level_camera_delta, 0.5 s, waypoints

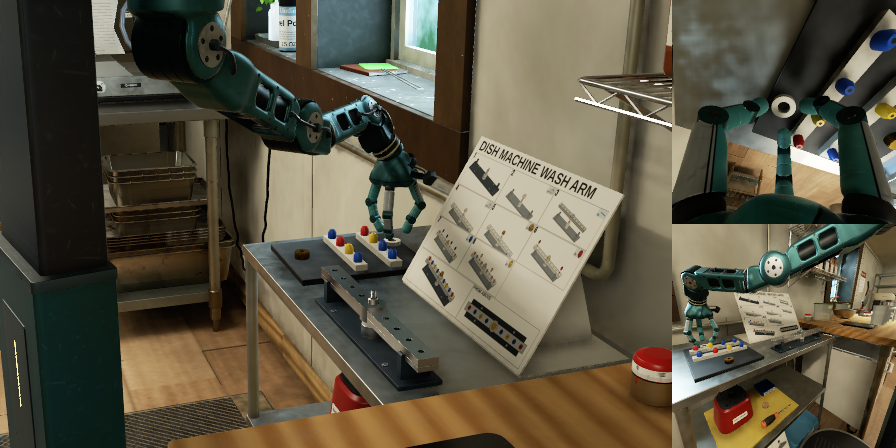R 119 575 1845, 0 100 0, -96 0 -29, 43, tips 0 -30 152, 26 15 152, -25 15 153. Base. Camera 621, 0 29 96, 100 -1 0

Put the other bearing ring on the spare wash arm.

R500522500500500500501t500500500i500500500m499500500 B500500500
